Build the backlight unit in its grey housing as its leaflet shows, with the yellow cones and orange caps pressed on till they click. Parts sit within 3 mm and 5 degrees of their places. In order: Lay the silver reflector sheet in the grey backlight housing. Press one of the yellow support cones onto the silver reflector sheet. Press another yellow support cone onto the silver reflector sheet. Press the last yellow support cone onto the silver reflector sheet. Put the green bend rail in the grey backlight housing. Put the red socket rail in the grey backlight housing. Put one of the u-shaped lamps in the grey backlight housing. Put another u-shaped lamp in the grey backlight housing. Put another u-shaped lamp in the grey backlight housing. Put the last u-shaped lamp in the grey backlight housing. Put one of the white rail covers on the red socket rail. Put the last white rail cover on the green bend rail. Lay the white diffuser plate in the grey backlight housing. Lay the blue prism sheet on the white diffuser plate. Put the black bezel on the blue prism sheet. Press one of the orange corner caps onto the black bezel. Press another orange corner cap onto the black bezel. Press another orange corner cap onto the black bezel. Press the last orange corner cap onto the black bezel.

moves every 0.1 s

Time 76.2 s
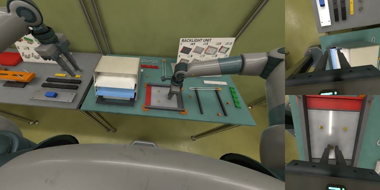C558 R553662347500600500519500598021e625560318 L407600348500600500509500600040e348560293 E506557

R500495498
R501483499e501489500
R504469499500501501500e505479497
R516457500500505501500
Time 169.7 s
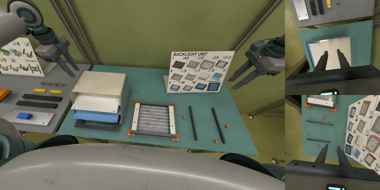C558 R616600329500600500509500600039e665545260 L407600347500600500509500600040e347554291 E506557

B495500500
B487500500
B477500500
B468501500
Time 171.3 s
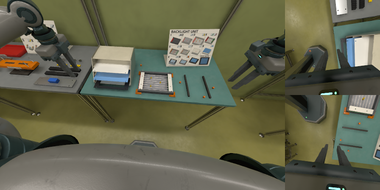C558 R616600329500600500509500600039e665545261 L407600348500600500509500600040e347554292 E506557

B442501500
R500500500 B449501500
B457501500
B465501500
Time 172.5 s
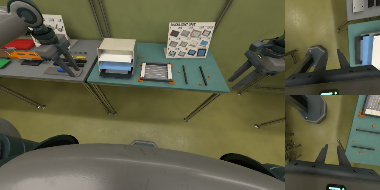C558 R616600328500600500509500600039e665545260 L407600347500600500509500600040e347554291 E506557

hold
hold
R499500502 L501501502501500500503
R492502514500500503500 L504510510506500499500
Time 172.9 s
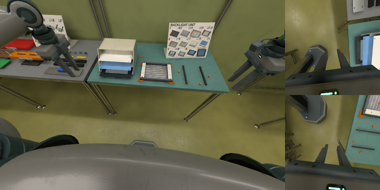C558 R616600329500600500509500600039e665545261 L407600348500600500509500600040e347554292 E506557

R485504529501500506497 L509521521511500499494
R477507545501500510500 L514533534517500498500
R473509555501500512500 L518540544521500498500
R471511560502500513500 L520541548524500498500
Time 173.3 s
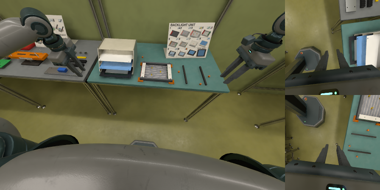C558 R611602339493600500509501600036e662546271 L410607355501599512508488599035e347558292 E506557

R470510561502500513495e480504546 L521539548526501497496
R470510561503500513500 L521535547527501497500
R470509560503500512500 L521531545527501497497
R470509560503500512500 L521528543527500497500
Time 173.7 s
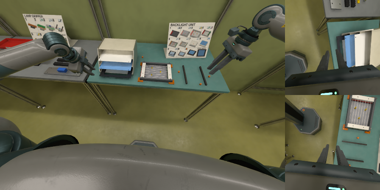C558 R600606361477597501508501600031e655548285 L417622373503591542508458590028e348564292 E506557

R470510561502500513496 L521524542526500497500
R470510561502501513500 L521521540526500497500
R470509562502501513500 L521517537526501497495
R470509561503501513500 L520514534526501497500
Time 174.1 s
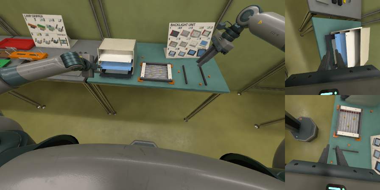C558 R590609381463593502509501600027e645552299 L424630386505575566506434575023e350573294 E506557

R470508561503500513495 L520511531527501497500e511531505
R470509560503500513500 L519509528527500497500
R471509560502500512500 L520506524527500498500
R473508557502501511500 L519504520526500498500
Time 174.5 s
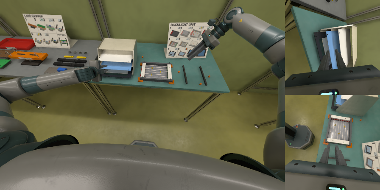C558 R580612401450586503508501600022e630557314 L430633396507553584505415553023e353583295 E506557

R475507550502501510500 L519502517526500498503
R483504533502501507500 L518500513526501497500
R491501516502500504503 L518499509526501497496
R498499504 L518497506526500497500
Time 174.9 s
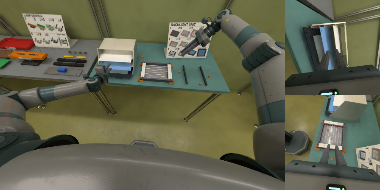C558 R574614414442581504508501600022e614560325 L436634402509527596502404527022e359596294 E506557

L518496504525500498500
R501499499501501500495 L515497512520500498500
L512498520515500499500e522523509
L507498519
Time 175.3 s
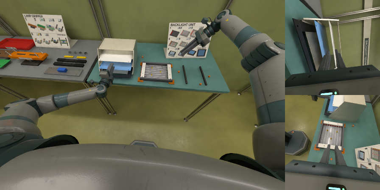C558 R574614415442581505509500600020e614560325 L441634406509503600500400504022e366608294 E506557

hold
L501498503
hold
hold
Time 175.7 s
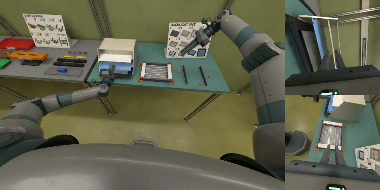C558 R574614414442581506509500600020e614560325 L441634409509500600500400500022e368609295 E506557

hold
hold
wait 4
R500499497
R499499497
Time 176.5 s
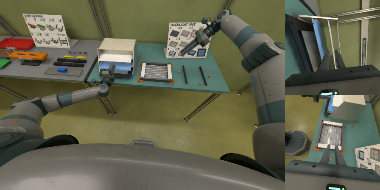C558 R574614414442581506509500600020e614560325 L441634409509500600500400500022e368609295 E506557

hold
hold
hold
L501499510
L501499521
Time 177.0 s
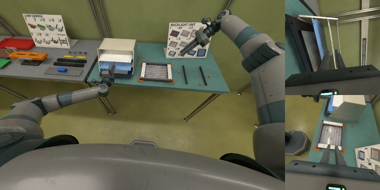C558 R573614414442581506509500600020e614560325 L441634409509500600500400500022e368609296 E506557

L502498531
L502499531
L502499522
hold
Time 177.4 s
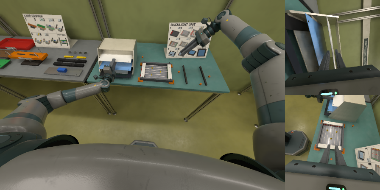C558 R573614414442581505509500600020e614560324 L442634419509500600500400500022e372610300 E506557

hold
L500498499
L500498499500500500478
hold
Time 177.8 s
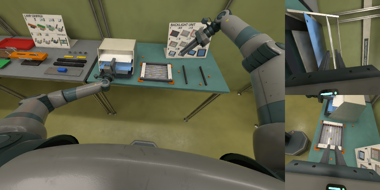C558 R574614414442581506509500600020e615560325 L442633420509500600500400500011e372610301 E506557

hold
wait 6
L501499499
hold
hold
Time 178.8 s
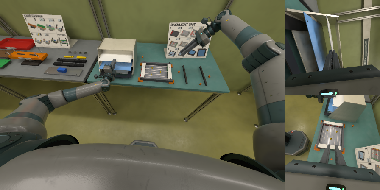C558 R573614414442581505509500600020e614560324 L442634420509500600500400500002e372610301 E506557

L499494485
L497490470e487495489
L495490450501500500500e478494479
L494492437e476495472
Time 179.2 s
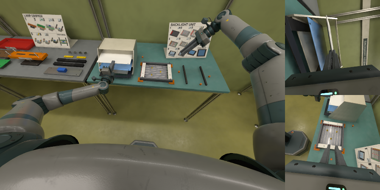C558 R573614414442581505509500600020e614560324 L441632410509501600500400501002e368608297 E506557

L493495428e475496467
L493497425e475496465
L493497425e477495465
L495498425e479496466
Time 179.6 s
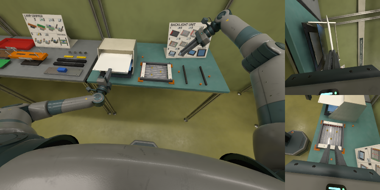C558 R573614414442581505509500600020e614560325 L439631386509501600500400501002e360607286 E506557

L503498428
L516500434
L538501451
L556502469e537545508
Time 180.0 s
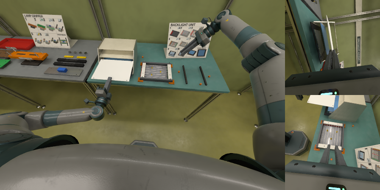C558 R574614414442581505509500600020e614560325 L445632367509501600500400501002e358610278 E506557

L569503484e552553519
L575504490e561553522
L576504491501501500500e566551521
L575503491e569546518
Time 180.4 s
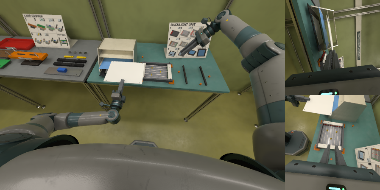C558 R573614414442581505509500600020e614560325 L469634363508500600500400500002e376627284 E506557

L575503490e571542516
L575503491e573537514
L575503491e574533512
L574504492e575528510
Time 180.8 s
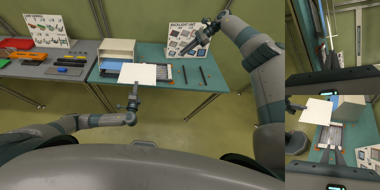C558 R573614414442581506509500600020e614560325 L493635361509500600500400500002e400641289 E506557

L575504492e575523508
L574504495e574517507
L571505506e571510511
L564507521499501500500e564502516
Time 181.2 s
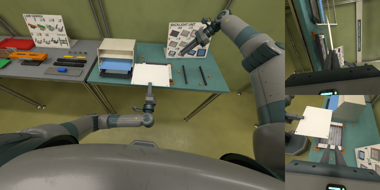C558 R573614414442581506509500600020e614560325 L517637361509500600500400500002e424647291 E506557

L550508540498501500500e549493523
L534507556497501500500e535486528
L519507567497501500500e523481532
L510509568497501500500e516480531
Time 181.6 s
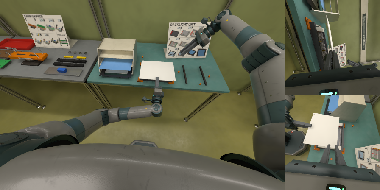C558 R573614414442581506509500600020e614560325 L529640379509503600501400503002e438645299 E506557

L505515555e512485523
L501522537498500500500e509492513
L499520519
hold
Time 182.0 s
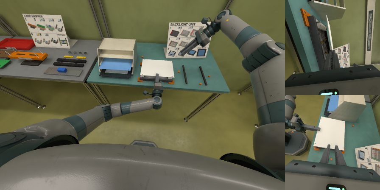C558 R573614414442581506509500600020e614560324 L530647391509506599501400506002e441641304 E506557

hold
hold
hold
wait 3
L497498499
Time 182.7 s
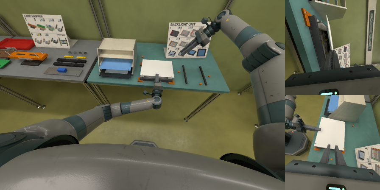C558 R573614414442581505509500600020e614560324 L530647392509506599501400506002e441641304 E506557

hold
hold
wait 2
L499499500
L498501500502499500500
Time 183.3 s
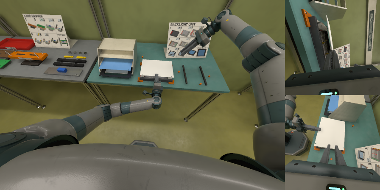C558 R573614414442581505509500600020e614560324 L530647392509506599501400506002e441641304 E506557

L498503500
L498505499
L499505499501500499500
L499505499
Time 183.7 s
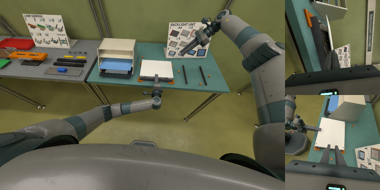C558 R573614414442581505509500600020e614560324 L529649392508505600501400505002e441641304 E506557

L499505499
L499505499
L499505499
L499505499
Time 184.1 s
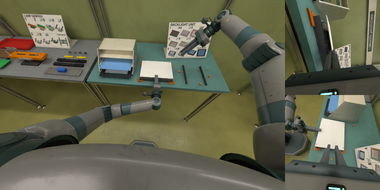C558 R573614414442581506509500600020e614560325 L529651392509505600500400505002e441642303 E506557

L499504499
hold
hold
hold
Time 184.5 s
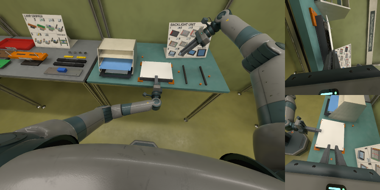C558 R573614414442581506509500600020e614560325 L529653392509505599500400505002e441642303 E506557

L499498499500500500514
L499497498500500500507
L498496492
L497499483
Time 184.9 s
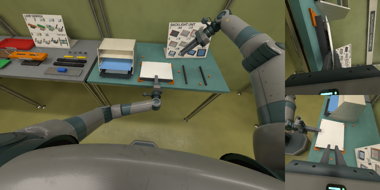C558 R573614414442581506509500600020e614560325 L529652391509505599500400505008e441642303 E506557

L496495471
L493493463500500500500e489507488
L480490464
L464490472
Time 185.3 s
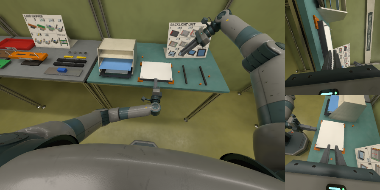C558 R573614414441581506509500600020e614560325 L527651382509506599500400506008e437645299 E506557

L448492487501500500506
L438494500502500500504e441493497
L433495509e437487499
L431495512502500500500e437483499
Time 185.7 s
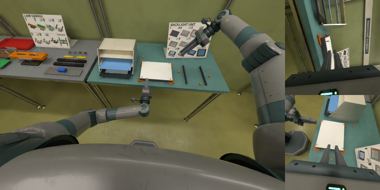C558 R573614414442581505509500600020e614560325 L507649380509505599501400505012e420643296 E506557

L431495512e438481497
L431496512502500500504e439479495
L431496512e441477493
L431497512502499500500e443474492
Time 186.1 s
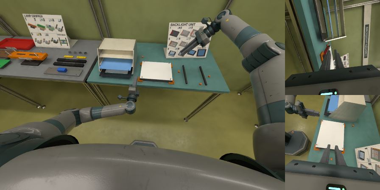C558 R573614414442581505509500600020e614560325 L485648384509503599501400503016e399637295 E506557

L431496512e445472490
L431496512502500500504e447470489
L431496512e449469488
L432496512e452468487
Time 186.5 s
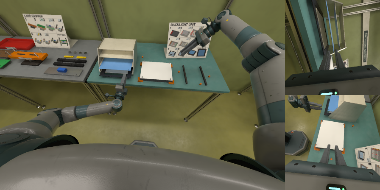C558 R573614414442581505509500600020e614560325 L462647388509502600501400501020e381627291 E506557

L432496513501500500500e456467487
L435496515e462468488
L450497522501500500500e476476496
L468498527501500500505e490486504
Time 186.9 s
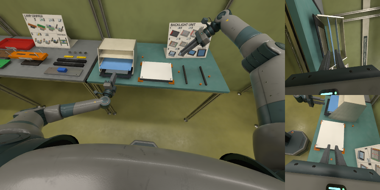C558 R574614414442581506509500600020e614560325 L443646394510501600501400501020e368617286 E506557

L485498523e500494508
hold
L499499503500499500497
hold
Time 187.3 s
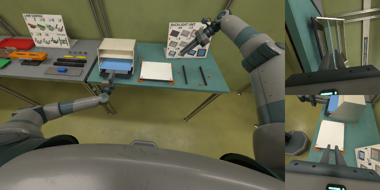C558 R573614414442581505509500600020e614560325 L440646399509500600500400500022e367615288 E506557

hold
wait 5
L501498499
hold
hold
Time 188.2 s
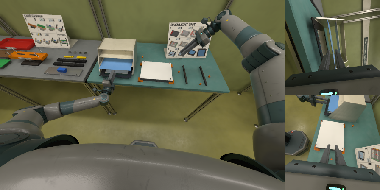C558 R573614414442581505509500600020e614560325 L440646399509500600500400500022e368616288 E506557

L501499499
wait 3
L501499510
L501500520
L501499530
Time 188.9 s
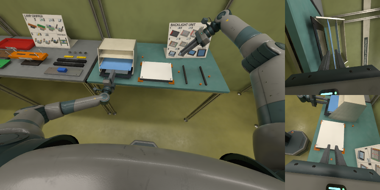C558 R573614414442581506509500600020e614560325 L441646401509500600500400500022e369616289 E506557

L502500531
L501499522500500499500
L501499511
hold
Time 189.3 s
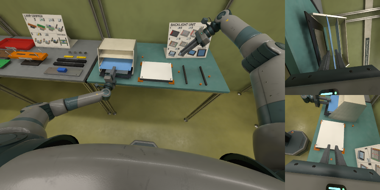C558 R573614414442581505509500600020e614560324 L441646409509500600500400500022e372617293 E506557

hold
hold
L500499499500500500478
hold
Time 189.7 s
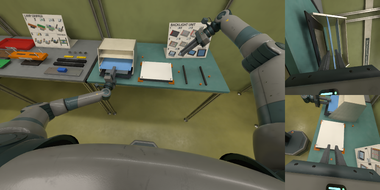C558 R573614414442581506509500600020e614560325 L441646410509500600499400500013e372617293 E506557

hold
hold
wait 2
L499495486e494495498
L497491472500500501500
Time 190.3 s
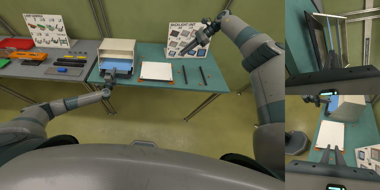C558 R573614414442581505509500600020e614560325 L441646409509500600500400500001e372616293 E506557

L495490452
L494493438
L494496429
L493497427501501500500e477494466
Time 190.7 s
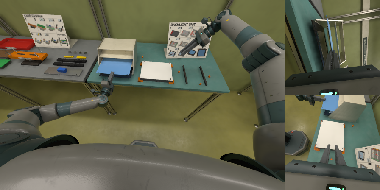C558 R573614414442581505509500600020e615560324 L439644394509501600501400501001e364614284 E506557

L493497426e478492467
L494497427e481492468
L502497428e488499470
L513496434e497509475
